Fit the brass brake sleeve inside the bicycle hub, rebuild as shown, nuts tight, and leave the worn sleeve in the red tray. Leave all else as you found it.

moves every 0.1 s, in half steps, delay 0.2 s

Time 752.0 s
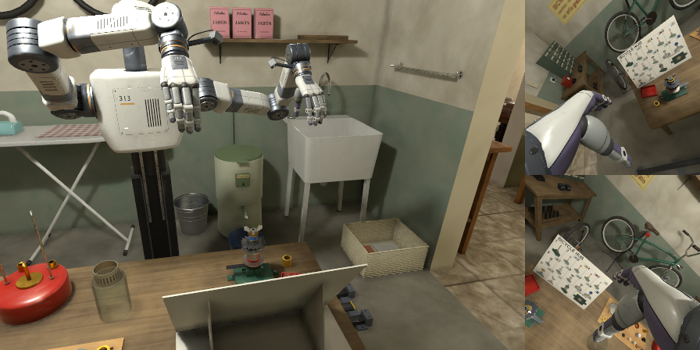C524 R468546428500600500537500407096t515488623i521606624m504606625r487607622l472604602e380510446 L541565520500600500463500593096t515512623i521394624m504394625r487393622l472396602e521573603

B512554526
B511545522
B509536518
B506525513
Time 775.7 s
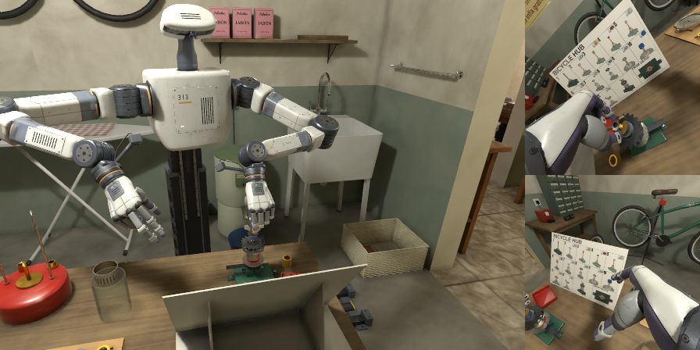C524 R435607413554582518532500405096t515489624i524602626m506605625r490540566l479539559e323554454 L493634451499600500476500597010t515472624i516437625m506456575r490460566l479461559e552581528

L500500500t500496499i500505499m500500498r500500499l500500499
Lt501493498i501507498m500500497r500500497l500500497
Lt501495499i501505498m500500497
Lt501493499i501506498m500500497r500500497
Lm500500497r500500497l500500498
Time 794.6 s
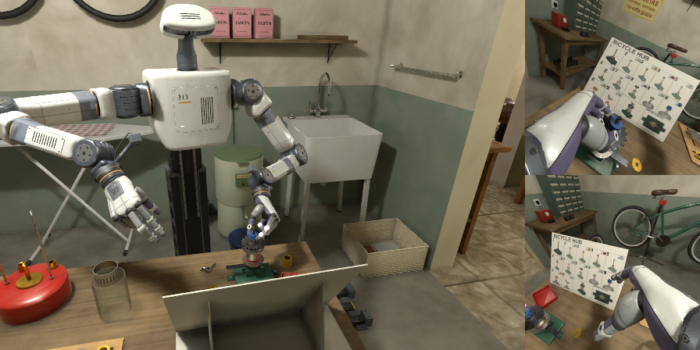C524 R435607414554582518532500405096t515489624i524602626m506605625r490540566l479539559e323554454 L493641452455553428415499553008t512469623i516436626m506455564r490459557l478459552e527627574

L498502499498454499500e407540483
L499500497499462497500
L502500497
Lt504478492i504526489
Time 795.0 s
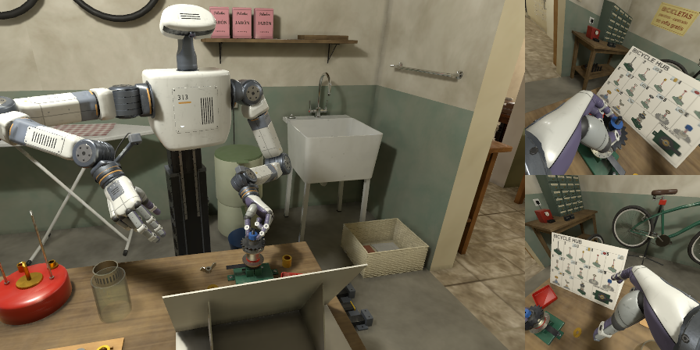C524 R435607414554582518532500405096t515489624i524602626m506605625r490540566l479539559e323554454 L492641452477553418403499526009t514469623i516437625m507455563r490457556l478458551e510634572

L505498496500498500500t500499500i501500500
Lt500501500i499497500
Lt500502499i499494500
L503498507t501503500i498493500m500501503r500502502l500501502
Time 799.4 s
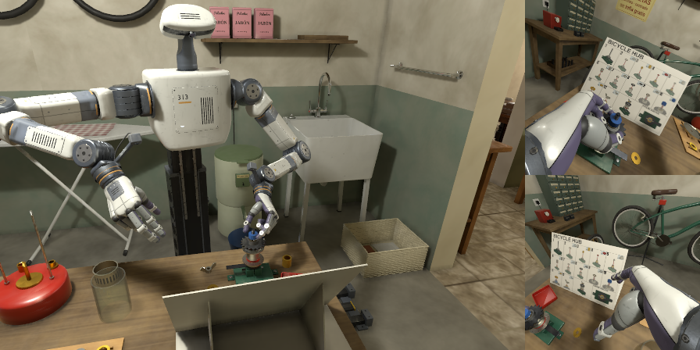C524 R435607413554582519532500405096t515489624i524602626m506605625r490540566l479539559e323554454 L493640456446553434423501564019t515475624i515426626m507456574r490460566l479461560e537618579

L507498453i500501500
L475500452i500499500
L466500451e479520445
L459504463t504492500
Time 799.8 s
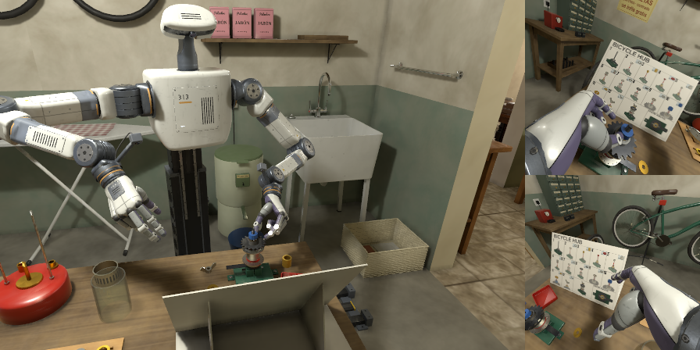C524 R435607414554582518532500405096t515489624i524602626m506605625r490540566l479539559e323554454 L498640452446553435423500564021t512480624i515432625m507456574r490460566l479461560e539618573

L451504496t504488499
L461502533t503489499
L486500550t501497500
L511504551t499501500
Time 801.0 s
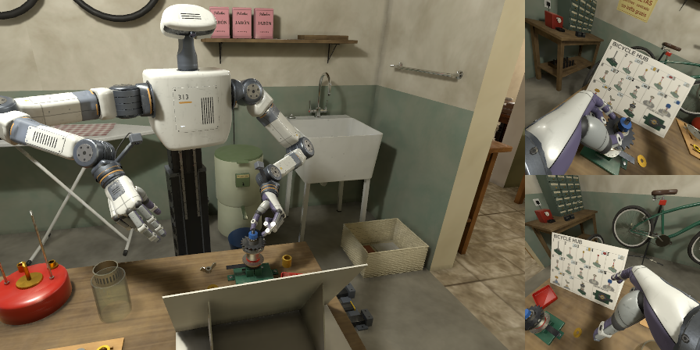C524 R435607413554582518532500405096t515489624i524602626m506605625r490540566l479539559e323554454 L497640456446553434423501564017t515476624i515432625m507456574r490460566l479461560e539617578

hold
hold
hold
hold
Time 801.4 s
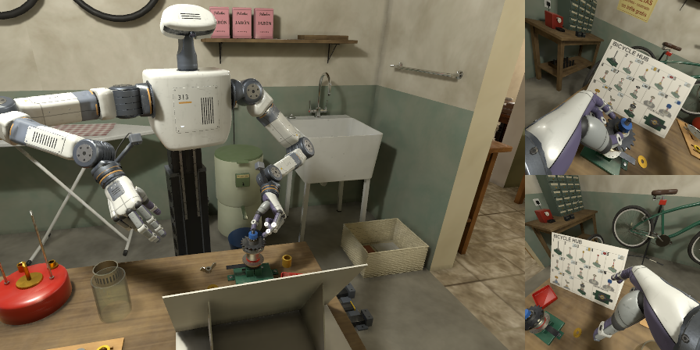C524 R435607414554582518532500405096t515489624i524602626m506605625r490540566l479539559e323554454 L497640456446553434423501564017t515476624i515431625m507456574r490460566l479461560e539617578

hold
L512500491
L519502481
L505500468
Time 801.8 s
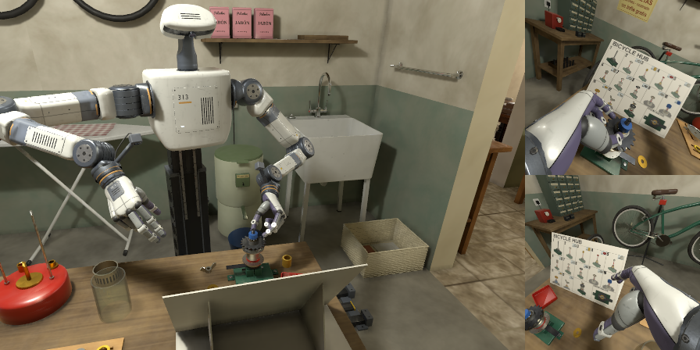C524 R435607413554582518532500405096t515489624i524602626m506605625r490540566l479539559e323554454 L498640456446553434423500564017t515476624i515431625m507456574r490460566l479461560e539617578

L481500463
L466500456e480520448
L461500453
L453504474t505491500
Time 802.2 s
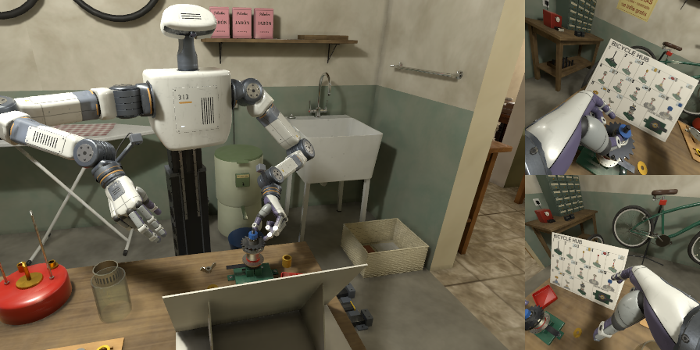C524 R435606414554582518532500405096t515489624i524602626m506605625r490540566l479539559e323554454 L496639451446553435423500564025t511483624i515431625m507456574r490460566l479461560e539618572

L451502512500498500500t505489500
L475500546t502494500
L497500555t500499500
L522500548t499502500
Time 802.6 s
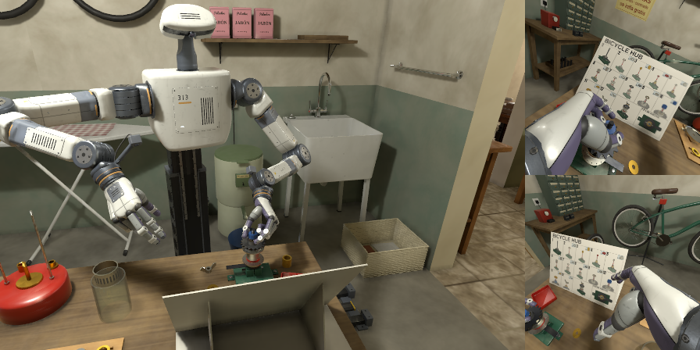C524 R436607413554582519532500405096t515489624i524602626m506605625r490540566l479539559e323554454 L489640450446553435423500564016t517474624i515431625m506455574r490460566l479461560e534622571

L531502542i500506499e528472547
L544502513i500509499
L552498480i500508499
L529496457t499500500i500501500
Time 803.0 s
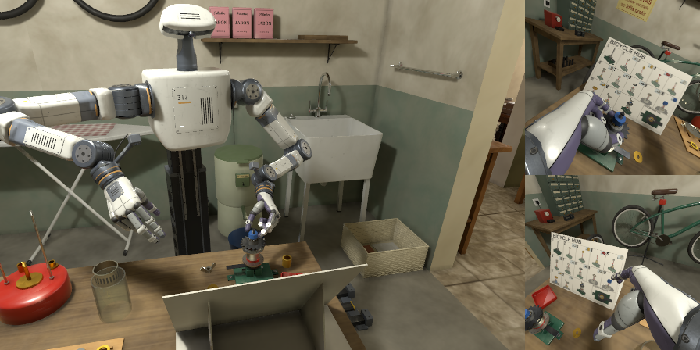C524 R435607413554582518532500405096t515489624i524602626m506605625r490540566l479539559e323554454 L495640457446553435423500564018t516476624i515430625m507456574r490460566l479461560e538617579

L491500453
L466502451
L463500454i500499500e476524448
L453504476t505490500e471526471
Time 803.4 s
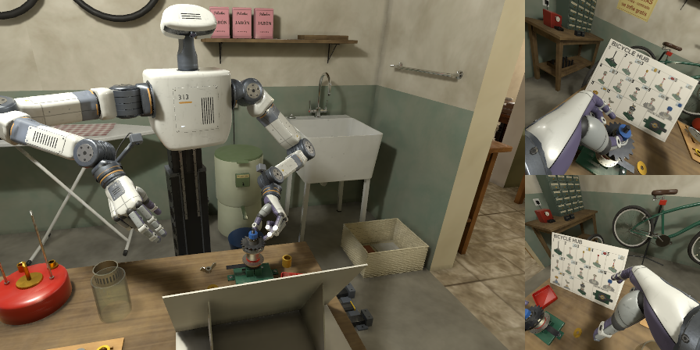C524 R435606414554582518532500405096t515489624i524602626m506605625r490540566l479539559e323554454 L496639450445553435423500564025t511484625i515431625m507456574r490460566l479461560e539618572

L451502515t505488499e473522507
L475502546t503493499e488508535
L496500553t500499500e505492545
L520500547t499502500
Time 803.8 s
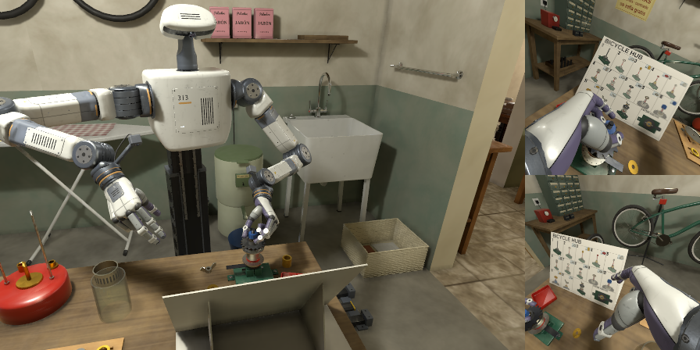C524 R436607413554582519532500405096t515489624i524602626m506605625r490540566l479539559e323554454 L489640450446553435423500564016t516473624i515431625m507455574r490460566l479461560e535621571

L531502542i500506499
L546502514t499502500i500509499
L552498480i500508499
L529496457i500502500
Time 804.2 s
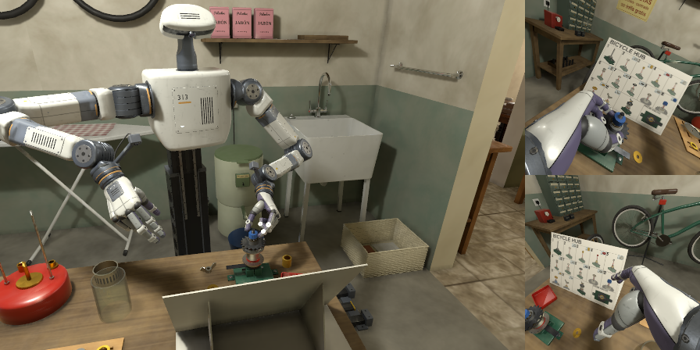C524 R435607413554582518532500405096t515489624i524602626m506605625r490540566l479539559e323554454 L495640457446553435423500564017t516475624i515430625m507456574r490460566l479461560e538617579

L491502453i500499500
L468502453e481520446
L463500454t503496500
L453504476t505490500
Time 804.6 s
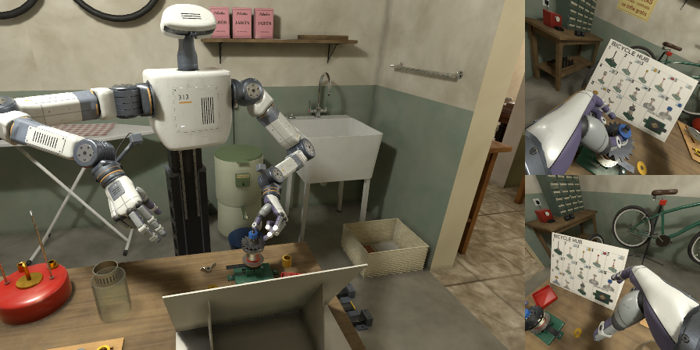C524 R435606414554582518532500405096t515489624i524602626m506605625r490540566l479539559e323554454 L496639450445553435423500564026t511484625i515431625m507456574r490460566l479461560e539618572

L451502515t504488499
L475502546
L497500552t500499500
L520500547t499502500e521478546
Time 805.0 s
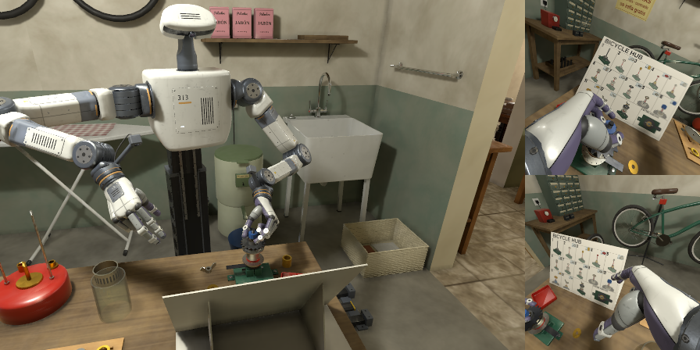C524 R436607413554582519532500405096t515489624i524602626m506605625r490540566l479539559e323554454 L489640451446553435423500564016t516474624i515431625m507455574r490460566l479461560e535621571

L531502542i500506499
L545502515i500509499
L552500480i501508499
L529496457i500502500
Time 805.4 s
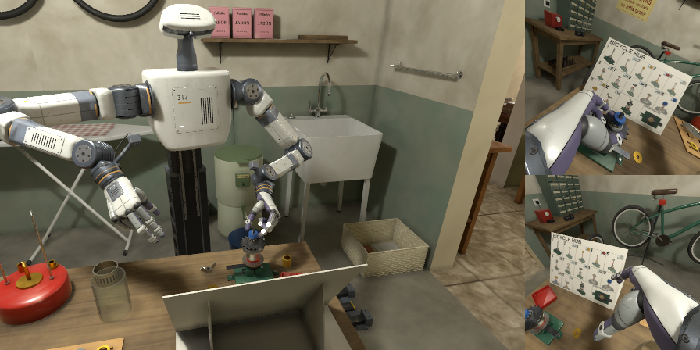C524 R435607413554582518532500405096t515489624i524602626m506605625r490540566l479539559e323554454 L495640457446553434423500564017t515475624i515430625m507456574r490460566l479461560e539617579

L491500453i500499500
L468500453
L461502453e476524448
L452504475t505491500
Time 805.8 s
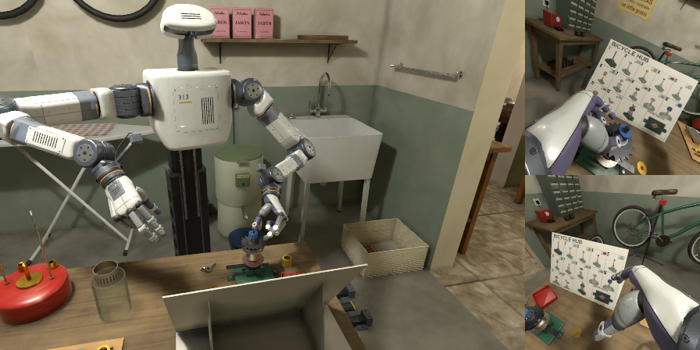C524 R435606414554582518532500405096t515489624i524602626m506605625r490540566l479539559e323554454 L496639451445553435423500564025t511483624i515431625m507456574r490460566l479461560e539618572

L450502514t504488499
L475502546
L496500553t500499500
L520500547t499502500
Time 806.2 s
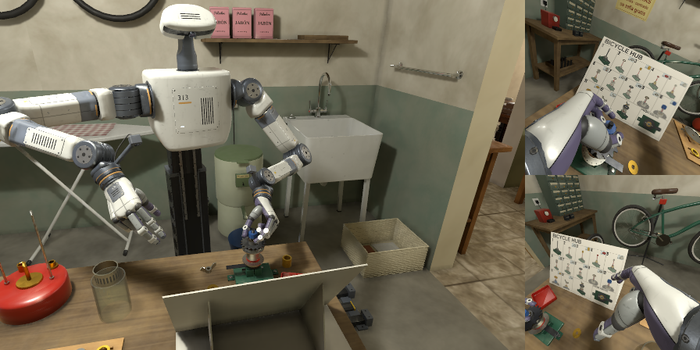C524 R436607413554582519532500405096t515489624i524602626m506605625r490540566l479539559e323554454 L490639450446553435423500564016t516474624i515431625m506455574r490460566l479461560e535621571

L531500542e528470547
L546502514i500509499e531470521
L552500480i501508499e530476490
L529500457i500502500
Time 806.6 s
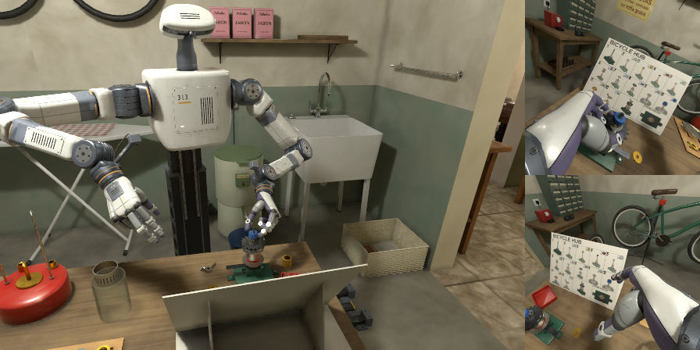C524 R435607413554582518532500405096t515489624i524602626m506605625r490540566l479539559e323554454 L495639457446553434423500564018t515475624i515430625m507456574r490460566l479461560e539617578

L491500453i500499500
L468500453
L463500454
L453504476t505491500
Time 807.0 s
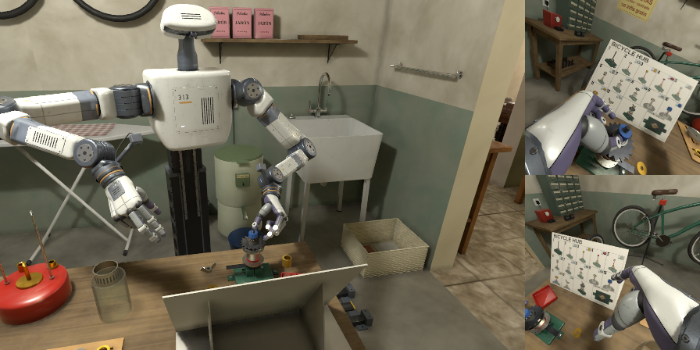C524 R435606414554582518532500405096t515489624i524602626m506605625r490540566l479539559e323554454 L496639451445553435423500564025t511483624i515431625m507456574r490460566l479461560e539617572

L450502514t505488500e471522506
L473502544e492506533
L497500552t500499500
L522500548t499502500
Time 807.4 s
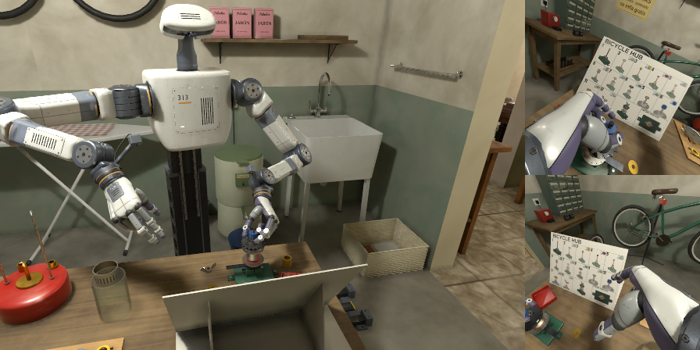C524 R436607413554582519532500405096t515489624i524602626m506605625r490540566l479539559e323554454 L489639450446553435423500564016t517474624i515431625m507455574r490460566l479461560e535621571

L531500542
L544502513i500508499
L551500477i500506500
L527498456t499500500i500501500
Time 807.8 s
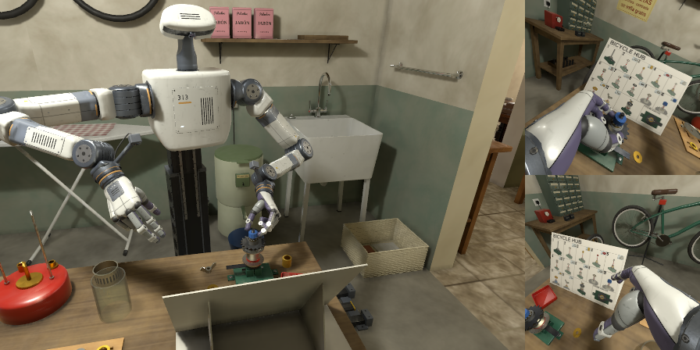C524 R435607413554582518532500405096t515489624i524602626m506605625r490540566l479539559e323554454 L495639457446553434423500564018t516475624i515430625m507456574r490460566l479461560e539617579

L491500453e494510452
L468500453e483518447
L463502454501500498500t503496500
L455502477507504488500t504490499
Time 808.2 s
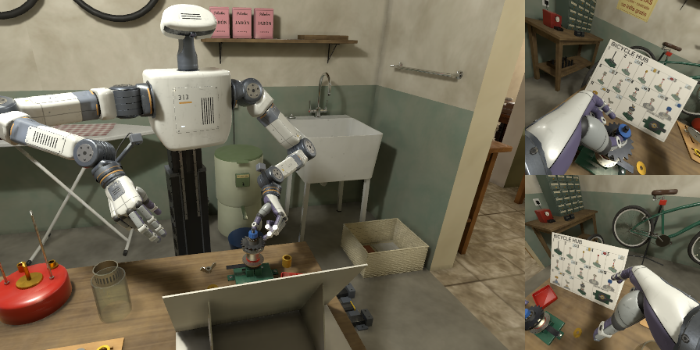C524 R435606414554582518532500405096t515489624i524602626m506605625r490540566l479539559e323554454 L496639450445553435423500564026t512485625i515431625m507456574r490460566l479461560e540617571

L452498518515510479500t503489499
L476494544520512475500t501494499
L499494551521516473500t499500500
L528496543519514472500e553448502
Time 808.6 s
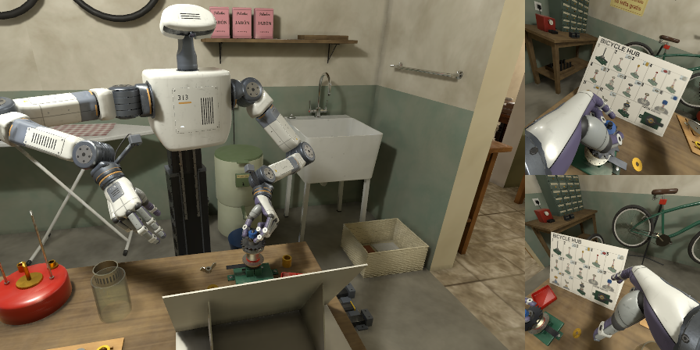C524 R436607413554582519532500405096t515489624i524602626m506605625r490540566l479539559e323554454 L489639451448563442427503568016t516474624i515431625m507456574r490460566l479461560e539617566

L535496535521516473500
L542498500521516473500i501508499
L544496461521516473500
L515496444521514473500i500501500
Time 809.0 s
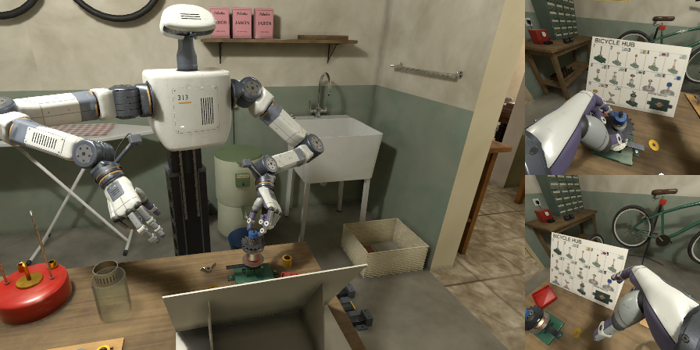C524 R435607413554582518532500405096t515489624i524602626m506605625r490540566l479539559e323554454 L495639457457579456435506576017t515475624i515430625m507456574r490460566l479461560e549608565

L476496450521514473500
L450496458521514473500
L445496464519514472500i500499500e471494401
L439500493518514474500t512497501e475494422
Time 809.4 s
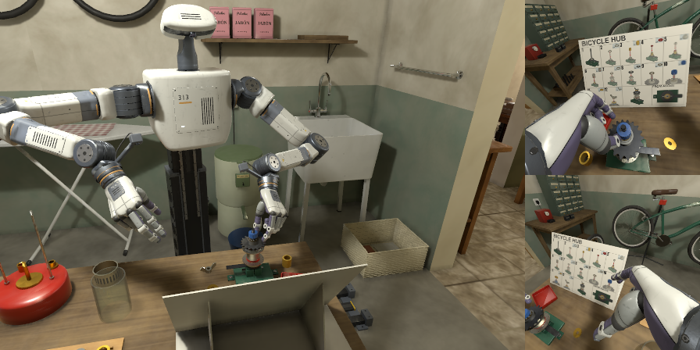C524 R436607414554582518532500405096t515489624i524602626m506605625r490540566l479539559e323554454 L496638449469591472443506582020t505478623i515431625m507456574r490460566l479461560e548605548

L448502524518512474500t513490500
L468502537513510482500t505495500
L487498525t500499500
Lt497500500
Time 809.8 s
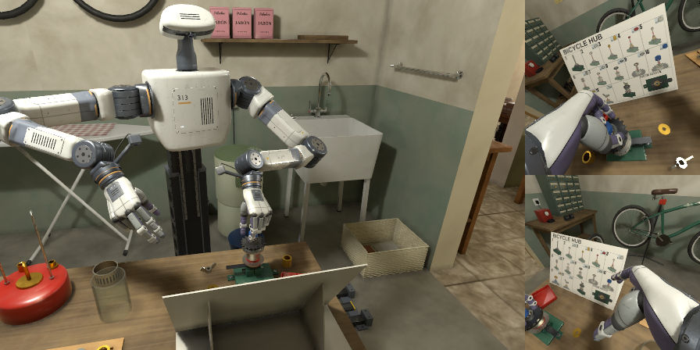C524 R435607413554582519532500405096t515489624i524602626m506605625r490540566l479539559e323554454 L486639451482597485452505588017t518475624i515431625m507456574r490460566l479461560e544604537

Lt497501500
hold
hold
hold
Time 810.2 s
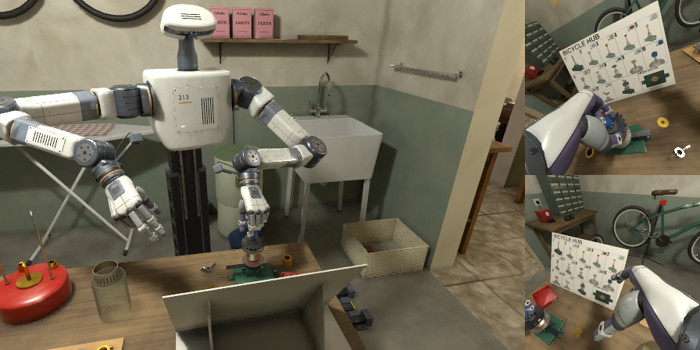C524 R435607413554582518532500405096t515489624i524602626m506605625r490540566l479539559e323554454 L486638452483597485452505588017t515476624i515431625m507456574r490460566l479461560e544604537

L500500500
hold
hold
hold
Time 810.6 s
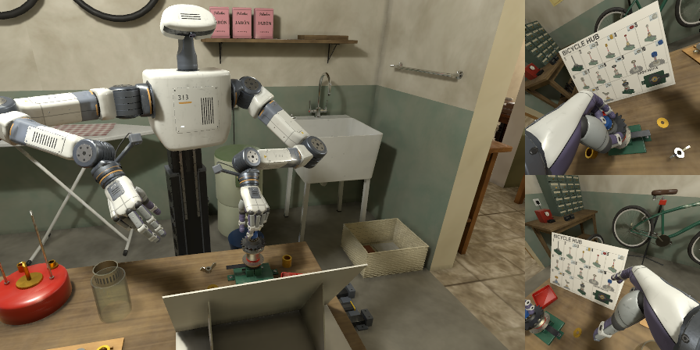C524 R435607414554582518532500405096t515489624i524602626m506605625r490540566l479539559e323554454 L486638452483597485452505588017t515476624i515431625m507456574r490460566l479461560e544604537

hold
hold
L518498509508504491500
L536498515517510480500
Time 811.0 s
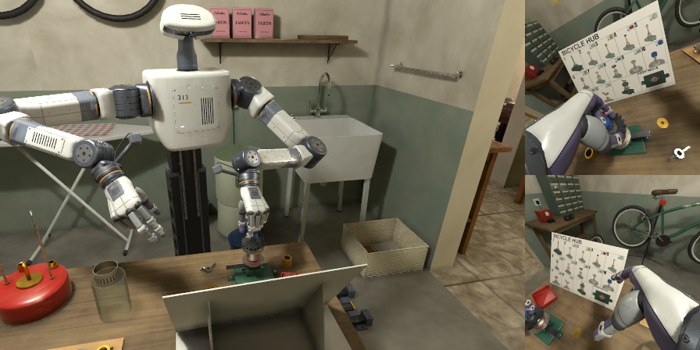C524 R435607413554582518532500405096t515489624i524602626m506605625r490540566l479539559e323554454 L486638452483597485452505588017t515476624i515431625m507456574r490460566l479461560e544604537

L548498522521514473500
L547502524521514473500t500501500
L535498507513510482500i500506499
L519494481t500502500i500502500
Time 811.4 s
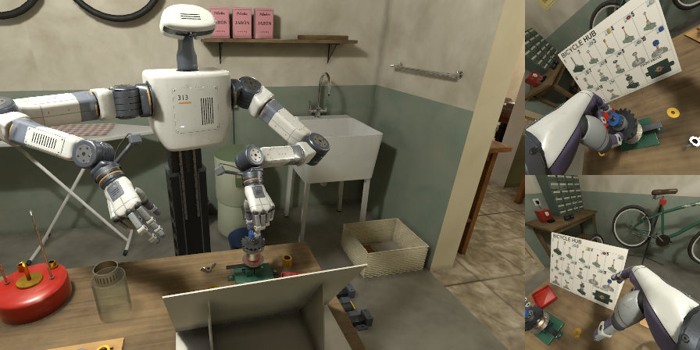C524 R435607413554582519532500405096t515489624i524602626m506605625r490540566l479539559e323554454 L494638455496600497460501591019t515476624i515428626m507456574r490460566l479461560e547599536

L495494469
L474496473i500499500e483498466
L473496483i500499500
L484496492
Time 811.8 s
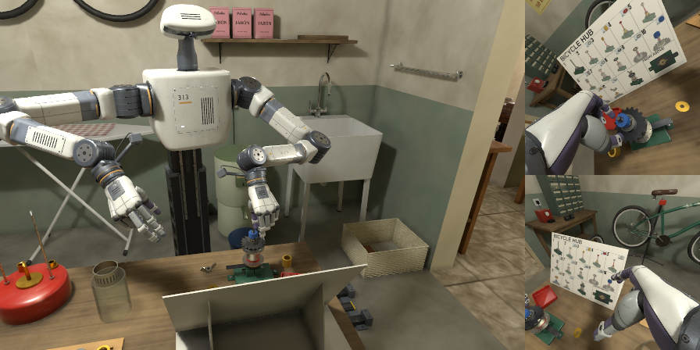C524 R435607413554582518532500405096t515489624i524602626m506605625r490540566l479539559e323554454 L495638452500600500462500592020t515478624i515429625m507456574r490460566l479461560e546598532

L494500499
hold
hold
hold
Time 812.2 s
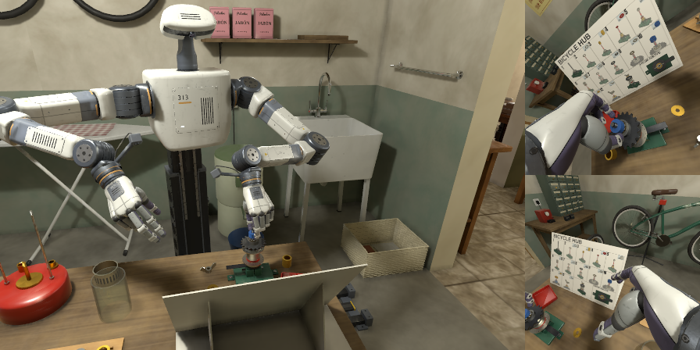C524 R435607414554582518532500405096t515489624i524602626m506605625r490540566l479539559e323554454 L492637451500600500462500592020t515478624i515429625m507456574r490460566l479461560e545598530

hold
hold
hold
hold
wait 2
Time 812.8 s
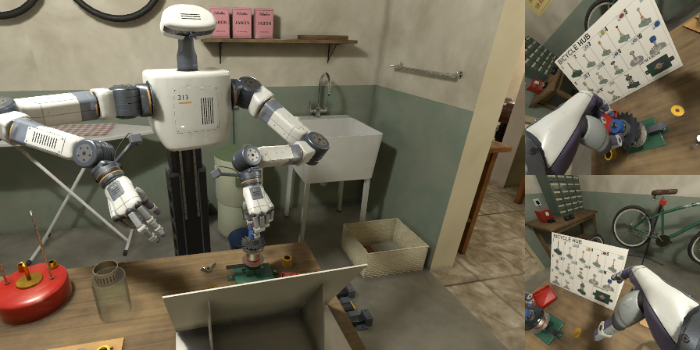C524 R435607413554582518532500405096t515489624i524602626m506605625r490540566l479539559e323554454 L492637451500600500462500592020t515478624i515429625m507456574r490460566l479461560e545598530

L502500501
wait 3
L500502500t500495500i500505500
L499504502
Lt500495500i500505500
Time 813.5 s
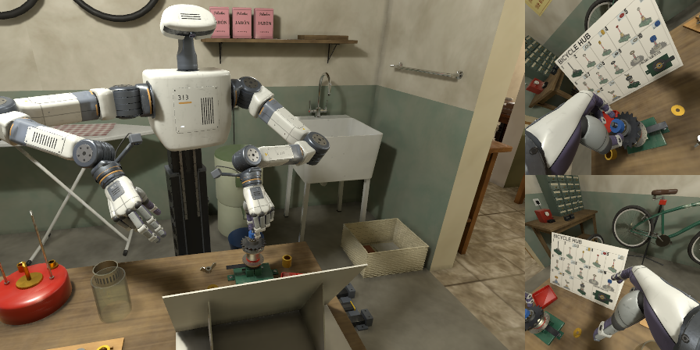C524 R435607413554582518532500405096t515489624i524602626m506605625r490540566l479539559e323554454 L493637451500600500462500592019t515477624i515430626m507456574r490460566l479461560e545598530

L500502500t500496500i500505500
Lt500499500i500501500
Lt501495498i501506498m500500499
Lt501487496i501512496m500500497r500500497l501499498
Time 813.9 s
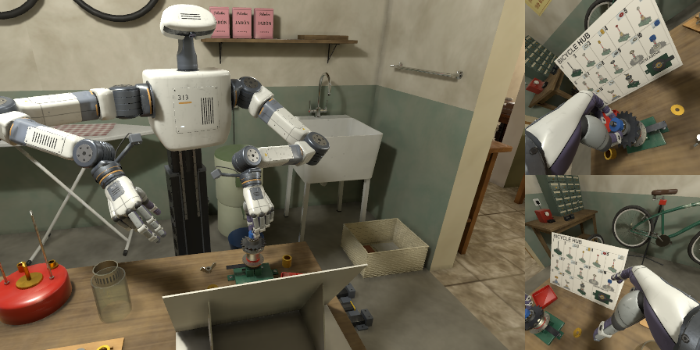C524 R435607413554582518532500405096t515489624i524602626m506605625r490540566l479539559e323554454 L493638451500600500462500592013t515473625i515435626m507456574r490460566l479461560e545598530

Lt502481494i502517494
Li502515495m500500497r500500497l501500497
Li503515495m500500497r500500497l501500497
Lm500500497
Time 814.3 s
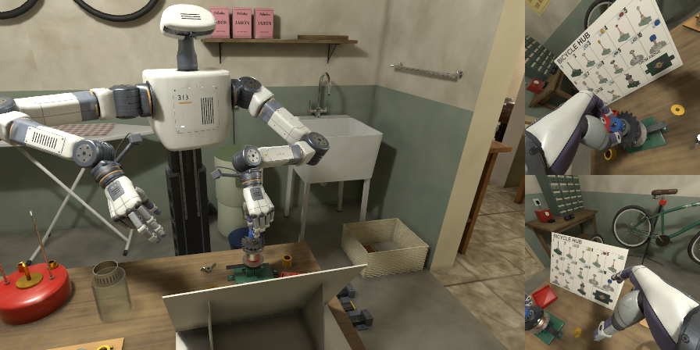C524 R435607413554582518532500405096t515489624i524602626m506605625r490540566l479539559e323554454 L493638451500600500462500592010t515472624i515437625m507456571r490460563l479460557e545598530

L500498500m500500497r500500497l500500498
L498496499m500500497r500500497l500500498
L498496499500492500500
L500498500500476500500m500500497r500499497l500499498
